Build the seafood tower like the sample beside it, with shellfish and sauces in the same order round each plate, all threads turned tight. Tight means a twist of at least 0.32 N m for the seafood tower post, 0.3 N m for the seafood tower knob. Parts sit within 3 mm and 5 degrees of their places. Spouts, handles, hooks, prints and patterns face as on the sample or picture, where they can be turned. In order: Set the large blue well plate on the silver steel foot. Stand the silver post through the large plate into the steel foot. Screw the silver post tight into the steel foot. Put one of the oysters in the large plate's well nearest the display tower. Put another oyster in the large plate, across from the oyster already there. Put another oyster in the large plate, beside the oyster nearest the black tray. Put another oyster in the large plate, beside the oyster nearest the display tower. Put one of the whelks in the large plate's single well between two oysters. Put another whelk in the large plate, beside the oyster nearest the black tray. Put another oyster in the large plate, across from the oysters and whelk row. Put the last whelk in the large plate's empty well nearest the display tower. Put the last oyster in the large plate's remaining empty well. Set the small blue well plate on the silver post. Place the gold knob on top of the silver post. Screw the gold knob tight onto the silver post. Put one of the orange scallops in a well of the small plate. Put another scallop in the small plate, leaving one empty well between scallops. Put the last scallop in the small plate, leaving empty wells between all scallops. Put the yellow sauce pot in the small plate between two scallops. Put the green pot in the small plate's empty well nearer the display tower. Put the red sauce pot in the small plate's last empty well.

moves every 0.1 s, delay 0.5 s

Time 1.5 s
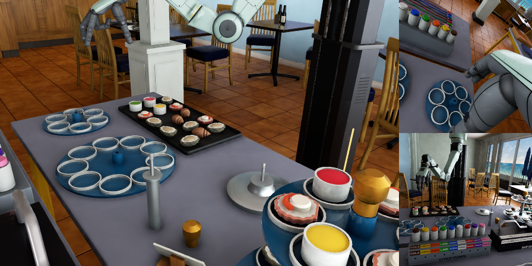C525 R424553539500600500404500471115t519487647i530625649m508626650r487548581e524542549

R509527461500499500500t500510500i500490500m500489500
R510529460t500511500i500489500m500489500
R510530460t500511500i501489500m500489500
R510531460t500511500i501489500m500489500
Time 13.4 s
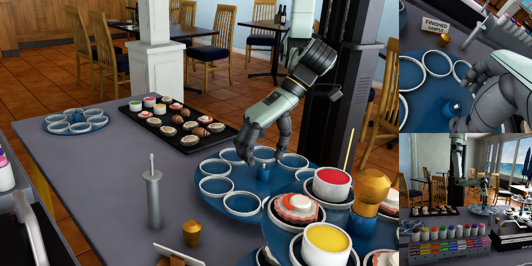C525 R540601433500600500405500469062t519515648i531597650m508597650r487548579e581559530

R461487469499481501500
R461487470499481501500
R460487472499482500500
R459488475499482500500
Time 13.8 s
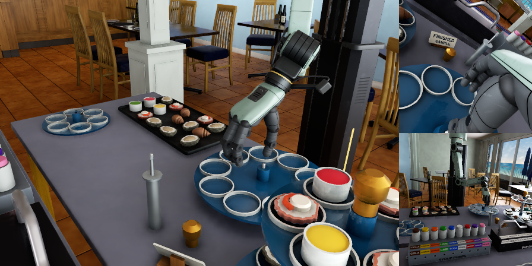C525 R530596424500600500412500452066t519513648i531598650m508598650r487548580e577558523

R457490478499481500500
R455492484499482500500
R454494491499483500500
R459497498499485501500
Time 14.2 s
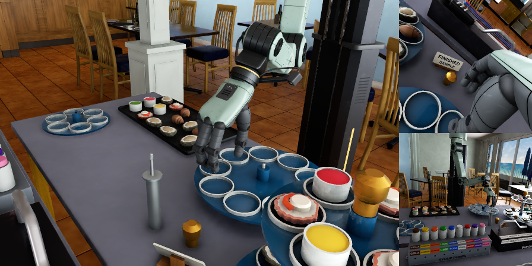C525 R513591411500600501430501429066t519513648i531598650m508599650r487548580e567553511

R465499503499489501500
R475500505499492500500
R484499503499495500500
R493499501500498500500
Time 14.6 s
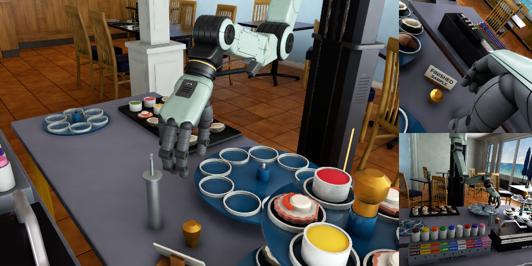C525 R494586401500600501452501412066t519513648i531598650m508599650r487548580e551544499

hold
hold
hold
hold
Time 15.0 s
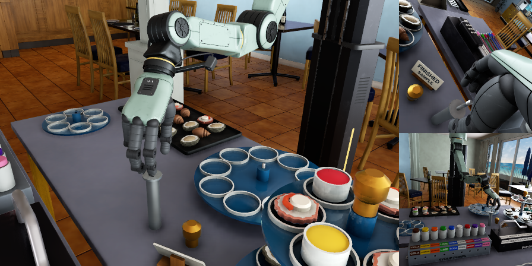C525 R478585401500600500469500405066t519513648i531598650m508599650r487548580e539536496

R500501500
hold
hold
hold
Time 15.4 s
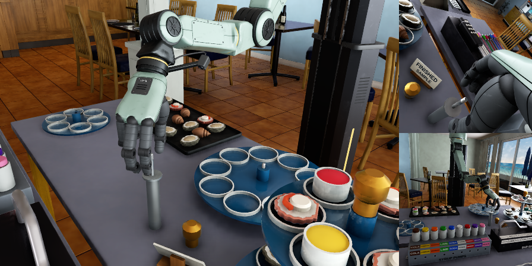C525 R476585401500600500471500404066t519513648i531598650m508599650r487548580e538535495

R500498500
R500491500e500491500
R500483500e500482500
R500480500e500479500
R501484500e500483500
R500491500e500490500
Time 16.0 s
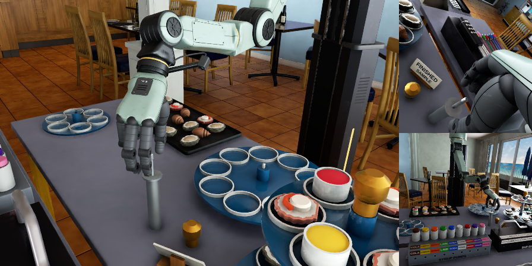C525 R476586401500600500471500404066t519513648i531598650m508599650r487548580e538535495

hold
hold
hold
hold
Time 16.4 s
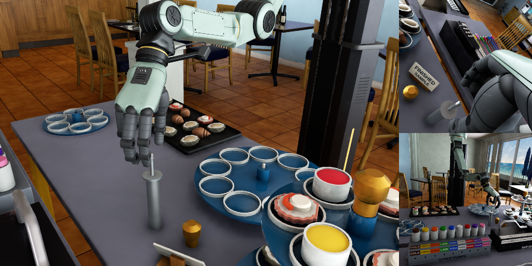C525 R476579401500600500471500404066t519513648i531598650m508599650r487548580e538528495

R501500500t500502500
R501507500t500505500i500496500m501496500
R500516500t500506500i500495500m501495500
R500527499i500495500m500495500
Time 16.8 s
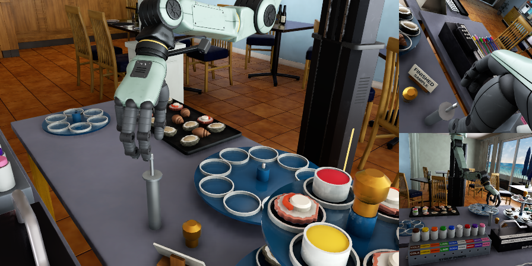C525 R476577401500600500471500404066t519513648i531598650m508599650r487548580e538526495

R500534499t500504500i500495500m500495500
R500536500t500503500i500495500m500495500
R500533500t500503500i500495500m500495500
R500524500t500503500i500495500m500495500
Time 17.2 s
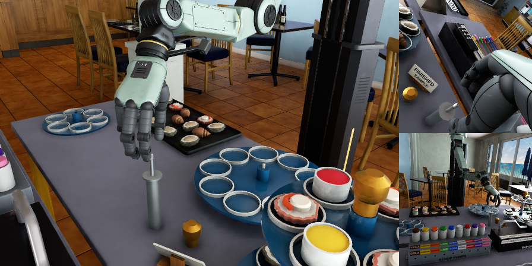C525 R476578401500600500471500404064t520515648i531598650m508598650r487548580e538526495

R500515500t500504500i500495500m500495500
R500508501i500495500m500495500
Rt500504500i500495500m500495500
Rt500504500i500495500m500495500
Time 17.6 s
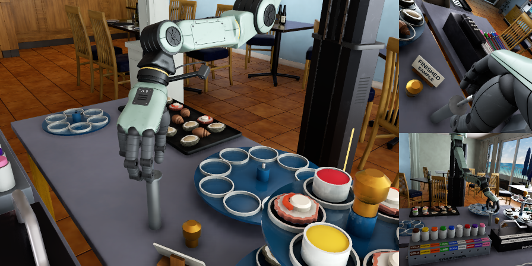C525 R477592401500600501471501404051t520520648i531591650m508591650r487548580e537525495

Rt500504500i500495500m500495500
Rt500504500i500495500m500495500
Rt500504500i500495500m500495500
Rt500504500i500495500m500495500
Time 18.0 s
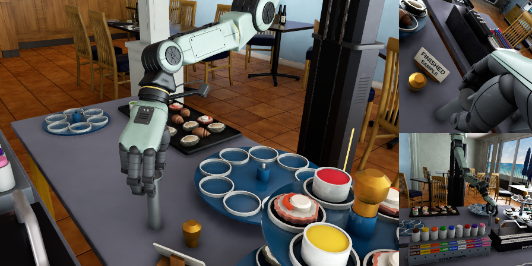C525 R476600401500600500471500404041t520524648i531585650m508585650r487548580e536524494

Rt499504500i500495500m500495500
Rt499504500i500495500m500495500
Rt500502499i500498499m500499499
R500500500t501509498i499496498m500497498r500500498
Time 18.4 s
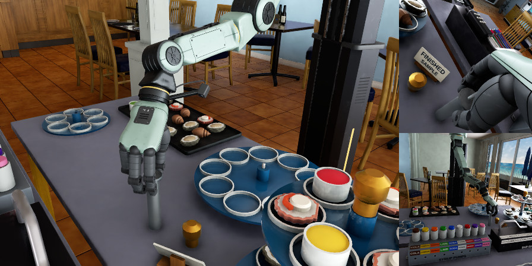C525 R476600401500600500471500404032t520528648i531579650m508579650r487548580e536524494

Rt502516496i499494498m499494497r500500496
Rt502518496i499492498m499492497
Ri499491498m499491497r500500496
Ri498490497r500500497
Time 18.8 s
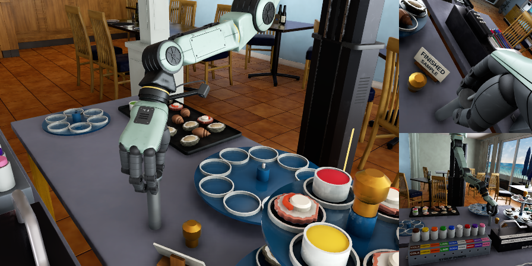C525 R476600401500600500471500404023t519532649i531573650m508574650r487548580e536524494

Rr500500497
Rr500501497
hold
R500499500r500501497
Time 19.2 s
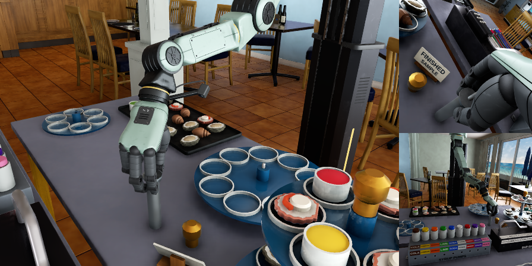C525 R476600401500600500471500404020t520534648i531573650m508573650r487548576e536524494

R500493500
R501486500500499500500r500501497
R503480502499494500500
R505478505500489500500
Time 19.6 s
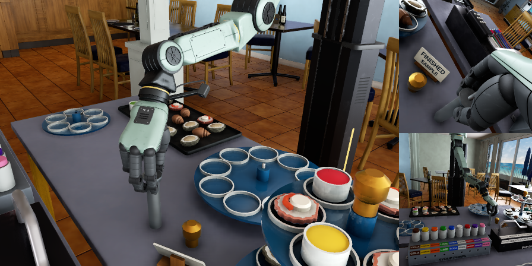C525 R476600401500600500471500404019t520534648i530573650m507573650r487549572e536524494

R507479506500485500500r500501499
R509483507500482500500
R510486508500481500500
R510487507500481500500
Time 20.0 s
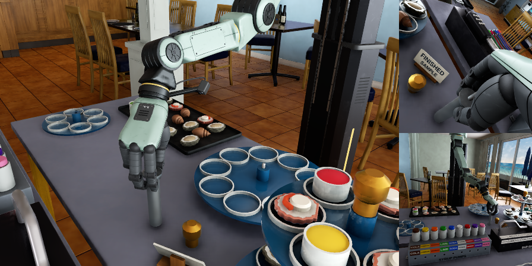C525 R477598401500600500471500404019t520534648i530573650m507573650r487550570e537525494

R510487507500481499500
R510488508501481499500
R509488508501481499500
R510489507500481499500
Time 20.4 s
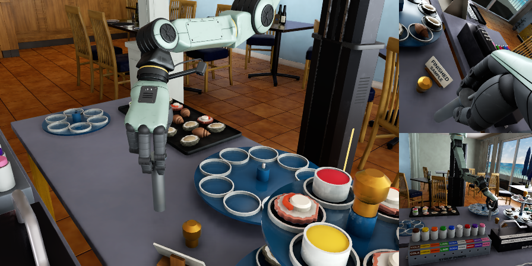C525 R480589404499600500493500400019t520534648i530573650m507573650r487551568e536526496

R510489507500481500500
R510489508500481500500
R510489508500481499500
R509490508501481499500
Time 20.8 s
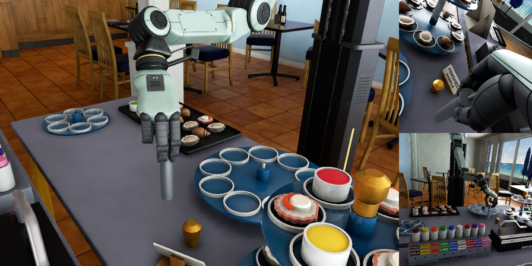C525 R484584407499600500522500402019t520534648i530573650m507573650r487551567e534524496

R510490507501481500500t500516495
R510490507501482500500
R510490508500482499500
R510491508500481499500
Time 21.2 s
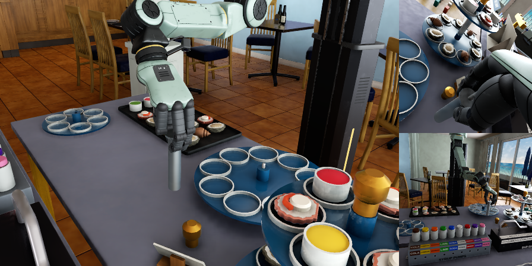C525 R489580410499600499549500413019t520534648i530573650m507573650r487551567e531521495

R510491507501482500500
R509491506501484500500
R507494505501488500500
R504496503500492500500
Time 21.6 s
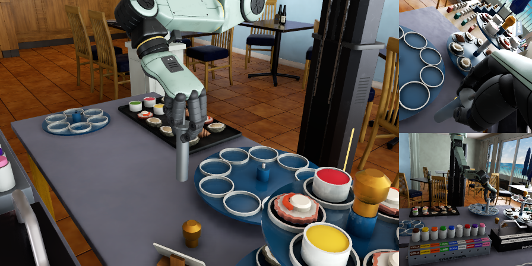C525 R493576414499600500572500431019t520534648i530573650m507573650r487551567e529517492

R502497502500496499500
hold
hold
hold
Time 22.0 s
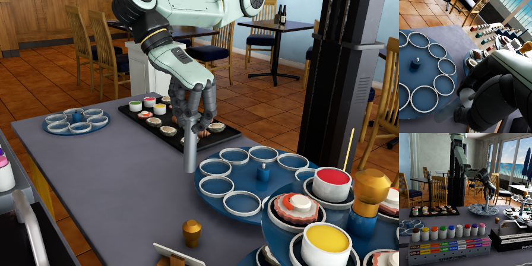C525 R497572417499600499588500453019t519534648i530573650m507573650r487551567e528514489

B499500500
B493500500
B481500500
B468500500
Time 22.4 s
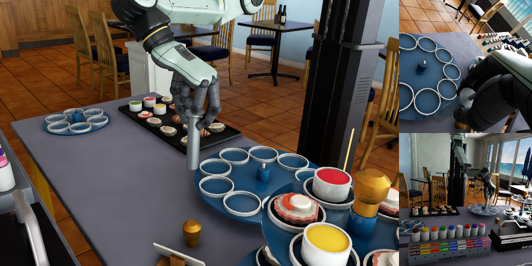C525 R498571418500600500592500460019t519534648i530573650m507573650r487551567e527512488

B458500500
B451500500
R503498501500500501500 B449500501
B451500501
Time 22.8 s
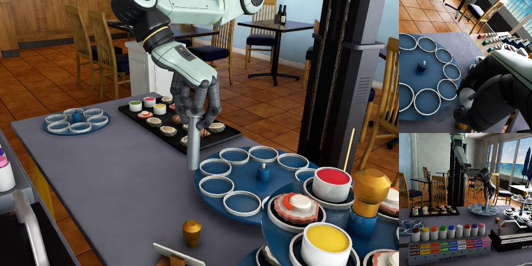C525 R499571418500600500592500460019t519534648i530573650m507573650r487551567e528512488

B457500500
B466500500
B479500500
B492500500
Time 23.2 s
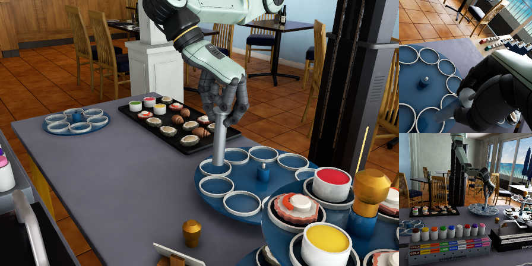C525 R516571423500600500592500460019t519534648i530573650m507573650r487551567e545512493

hold
hold
hold
hold
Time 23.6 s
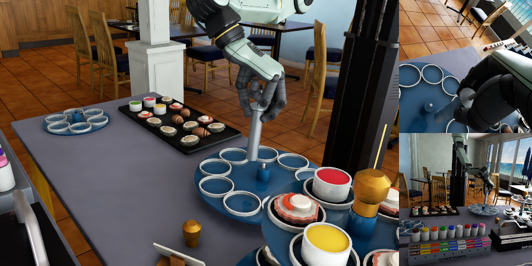C525 R536571429499600500592500460019t519534648i530573650m507573650r487551567e564513499

hold
R505498495500499500500
R509500488500498500500
R515499481500497500500
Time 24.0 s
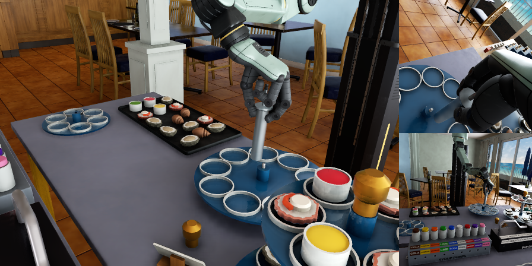C525 R536572429500600500592500460019t519534648i530573650m507573650r487551567e566513499

R521498476500496500500
R523497475500494500500
R521497480500492500500
R513497491499491500500
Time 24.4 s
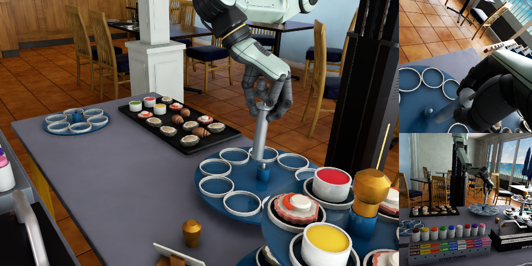C525 R538571428500600500592500460019t519534648i530573650m507573650r487551567e566512498

R504498504499489500500
R495498518500487500500
R490497528500486500500
R488499531500487500500
